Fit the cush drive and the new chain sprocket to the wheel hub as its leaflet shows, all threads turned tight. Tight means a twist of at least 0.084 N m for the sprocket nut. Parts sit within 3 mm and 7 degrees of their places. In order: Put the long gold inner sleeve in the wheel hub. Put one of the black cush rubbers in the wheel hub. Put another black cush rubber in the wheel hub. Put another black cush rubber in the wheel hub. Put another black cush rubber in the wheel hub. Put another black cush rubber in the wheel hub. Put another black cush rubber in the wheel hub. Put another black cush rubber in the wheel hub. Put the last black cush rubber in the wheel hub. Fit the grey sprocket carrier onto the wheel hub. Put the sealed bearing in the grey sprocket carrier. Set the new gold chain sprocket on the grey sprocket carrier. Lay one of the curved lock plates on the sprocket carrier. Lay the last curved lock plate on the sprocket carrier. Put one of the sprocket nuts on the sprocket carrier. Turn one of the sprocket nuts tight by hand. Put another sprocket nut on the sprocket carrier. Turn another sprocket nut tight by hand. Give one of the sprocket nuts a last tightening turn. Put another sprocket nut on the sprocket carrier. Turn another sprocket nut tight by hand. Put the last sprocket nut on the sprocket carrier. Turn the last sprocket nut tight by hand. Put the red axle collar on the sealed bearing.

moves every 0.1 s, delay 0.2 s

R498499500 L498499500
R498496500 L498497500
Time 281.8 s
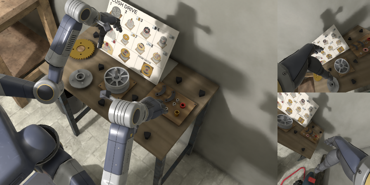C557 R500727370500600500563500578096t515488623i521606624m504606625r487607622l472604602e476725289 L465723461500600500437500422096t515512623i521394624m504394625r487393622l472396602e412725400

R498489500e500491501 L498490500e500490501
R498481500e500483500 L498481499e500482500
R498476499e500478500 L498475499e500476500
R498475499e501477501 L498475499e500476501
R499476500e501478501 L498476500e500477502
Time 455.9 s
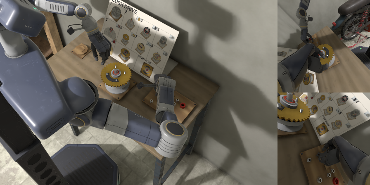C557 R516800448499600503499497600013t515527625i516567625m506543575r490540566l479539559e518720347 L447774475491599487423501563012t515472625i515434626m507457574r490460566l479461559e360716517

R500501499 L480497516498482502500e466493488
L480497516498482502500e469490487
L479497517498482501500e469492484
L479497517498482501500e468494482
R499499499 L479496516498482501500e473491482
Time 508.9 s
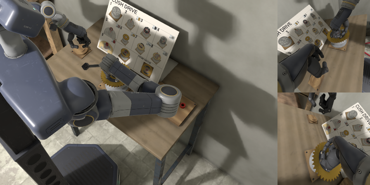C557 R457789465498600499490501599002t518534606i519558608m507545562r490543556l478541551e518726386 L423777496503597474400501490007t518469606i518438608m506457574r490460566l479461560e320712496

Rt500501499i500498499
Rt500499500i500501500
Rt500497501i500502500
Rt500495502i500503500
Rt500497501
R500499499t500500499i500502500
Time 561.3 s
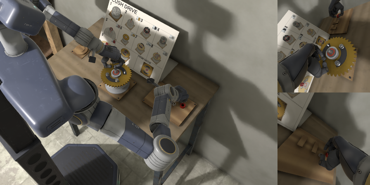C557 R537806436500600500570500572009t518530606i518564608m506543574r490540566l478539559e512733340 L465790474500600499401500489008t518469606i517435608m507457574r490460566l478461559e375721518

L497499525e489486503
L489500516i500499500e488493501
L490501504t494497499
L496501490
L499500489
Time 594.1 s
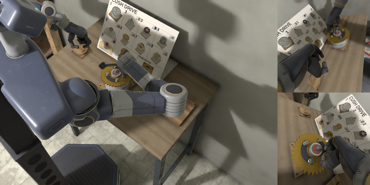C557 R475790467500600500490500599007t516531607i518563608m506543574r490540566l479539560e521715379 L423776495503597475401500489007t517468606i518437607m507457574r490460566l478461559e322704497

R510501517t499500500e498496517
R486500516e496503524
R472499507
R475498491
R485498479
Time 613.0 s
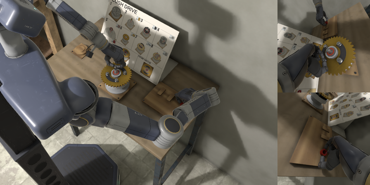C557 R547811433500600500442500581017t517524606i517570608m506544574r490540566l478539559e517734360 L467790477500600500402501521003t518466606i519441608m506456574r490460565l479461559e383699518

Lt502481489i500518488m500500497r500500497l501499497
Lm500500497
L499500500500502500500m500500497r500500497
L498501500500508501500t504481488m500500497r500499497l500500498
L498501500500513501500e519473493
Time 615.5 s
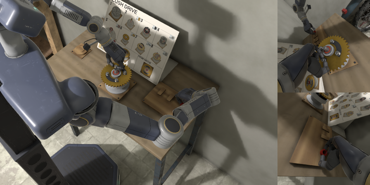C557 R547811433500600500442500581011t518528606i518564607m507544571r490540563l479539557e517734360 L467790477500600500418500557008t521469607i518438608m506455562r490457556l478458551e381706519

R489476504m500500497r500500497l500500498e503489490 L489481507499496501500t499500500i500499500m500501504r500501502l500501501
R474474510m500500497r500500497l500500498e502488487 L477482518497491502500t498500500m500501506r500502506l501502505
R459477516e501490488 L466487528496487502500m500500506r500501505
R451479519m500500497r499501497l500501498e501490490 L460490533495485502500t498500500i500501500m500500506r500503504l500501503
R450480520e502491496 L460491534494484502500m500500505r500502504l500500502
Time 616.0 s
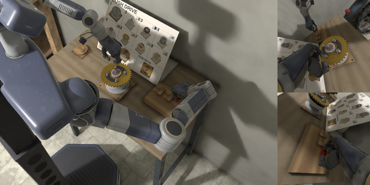C557 R539802436500600500442500581011t518529606i518565608m507544567r491540559l479539554e518730355 L460784483498600497413500549008t519469607i518437608m506456567r490458560l479460554e374701519

R452482520m500500497l500501498e503490501 L461491533494484502500m500501504
R452482520e504488505 L461491530494484502500m500500502l500500502
R452482519500499500500m500501498r500501499l500501499e505487510 L461491525494484502500m500500502r500500502l500500502
R452482518e505487513 L463490519494483502500
R452481519e506484518 L466490506494483501500r500499501
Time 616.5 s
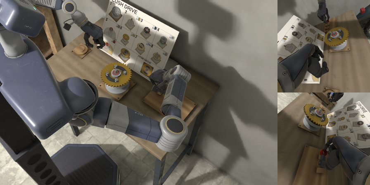C557 R513792447500600500442501581011t518529606i518565608m507544563r490541557l478541552e519724353 L439779500498599486402501521007t518469607i518437608m506456573r490460564l478460557e346699513

R452481519t500504498r500502499e505485524 L471491492494484500500l501500501
R451482519e504485528 L479495481495487500500
R452481519e503483530 L487499476497491500500
R453482519e501480535 L494503483498495500500
R454484519e499481536 L499504494
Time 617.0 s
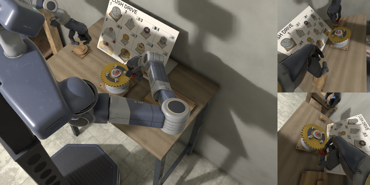C557 R487782458501600499441501581011t518529606i518565608m507545562r490543556l478542551e522715364 L424775498503597475400501492007t518469607i518437608m507456574r490460566l479460559e328693501

R462495515e497492531
R473506510e497501522 L500501500
R486509504501500501500e498502512
R496507499e499502504
Re500505499
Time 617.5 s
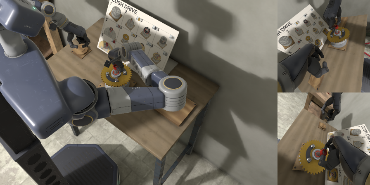C557 R467779467500600499441501581011t518529606i518565608m507545562r490543556l478542551e522708381 L423776496503596474401501490007t518469607i518437608m507456574r490460566l479460559e327692500

R501501498
R500500499
hold
hold
hold
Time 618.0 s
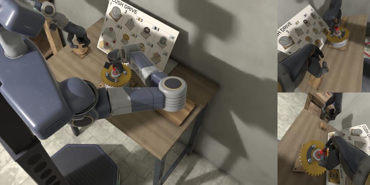C557 R467781467500600500441500581011t518529606i518565608m507545562r490543556l478542551e521709382 L423776496503596474401501490007t518469607i518437608m507456574r490460566l479460559e327692500

hold
hold
hold
R501500498 L500499498
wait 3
R500501498501500499500
R500503497502500499500
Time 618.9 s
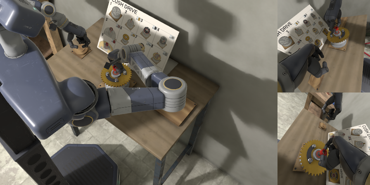C557 R467781467500600500441500581011t518529606i518565608m507545562r490543556l478542551e521709382 L423776496503596474401501490007t518469607i518437608m507456574r490460566l479460559e327692500

R500504498
R500505498
R500507499
R500509499
R500509498
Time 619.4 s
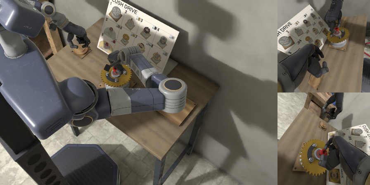C557 R467783466501600502441499581011t518529606i518565608m507545562r490543556l478542551e521710381 L423776496503596474401501490007t518469607i518437608m507456574r490460566l479460559e327692500

R500508498
R500505498
hold
Rt499502499i501494497
Rt499500500i501496498m500500502r500499501
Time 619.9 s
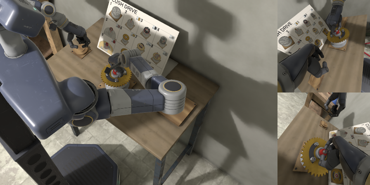C557 R467787466501600502441499581011t518529606i518565608m507545562r490543556l478542551e521713382 L423776496503596474401501490007t518469607i518437608m507456574r490460566l479460559e327692500

Rm500500503r500499502l501499501
Rt499500500m500499503l501499502
Ri500495498r500500502
Ri500497499r500500501
Ri500499500m500501499r500500499l500500499
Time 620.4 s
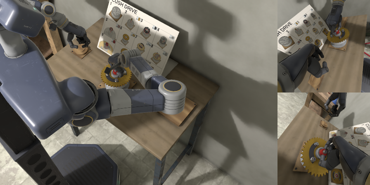C557 R467787466501600502441499581011t517528606i518565608m507544565r490542558l479541553e521713382 L423776496503596474401501490007t518469607i518437608m507456574r490460566l479460559e327692500

Rt500499500i500501500
Rt500497501i500503500
R500500499t500497500
hold
R500495498e501496498
R503485495500501501500m500499504r500498502l500500502e502490493
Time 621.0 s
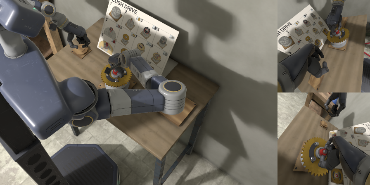C557 R467787466501600502441499581016t517525607i517568608m507545565r490542557l478541552e521713381 L423776496503596474401501490007t518469607i518437608m507456574r490460566l479460559e327692500

R510479489499504502500m500499505r500498503l500500503e503488484
R522482477497509504500m500499505r500498503l500499503e504491467
R532487468496513506500m500500505r500500505l500500502e503495453
R537490464496515507500m500500504r500500504l500500502e499499448
R538492463497515507500m500500503e495499446
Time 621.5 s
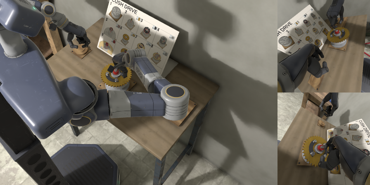C557 R474780460496600499449499586016t517525606i517568608m507544570r490540560l478540555e522709373 L423776496503596474401501490007t518469607i518437608m507456574r490460566l479460559e327692500

R537493463497514507500r500500502l500500502e491500449
R537494464497514507500m500500501r500500502
R536493464497514507500l500500502
R534494466497513507500l501499502e484502461
R528497472498511505500r500500501l501499502
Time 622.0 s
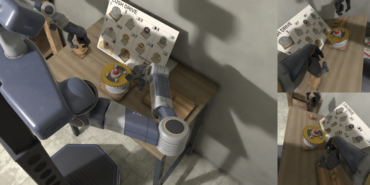C557 R494776440482598497475499597016t517525606i517568608m507544574r490540565l478540557e519709344 L423776495503596474401501490007t518469607i518437608m507456574r490460566l479460559e327692500

R519501481499507503500
R509504491499503502500
R502505498
hold
hold
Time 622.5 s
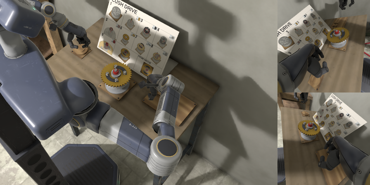C557 R505776429474597497489500599016t517525606i517568608m507544574r490540566l479539560e512711330 L423776495503597474401501490007t518469607i518437608m507456574r490460566l479460559e327692500

hold
hold
hold
hold
hold
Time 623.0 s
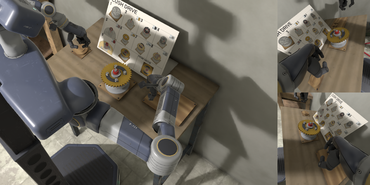C557 R505776429474597497489500599016t517525606i517568608m507544574r490540566l479539560e512711330 L423776495503597474401501490007t518469607i518437608m507456574r490460566l479460559e327692500

hold
hold
R499499500
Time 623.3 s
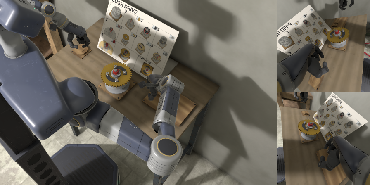C557 R505776429474597497489500599016t517525606i517568608m507544574r490540566l479539560e512711330 L423776495503597474401501490007t518469607i518437608m507456574r490460566l479460559e327692500

hold
hold
R499500499
done
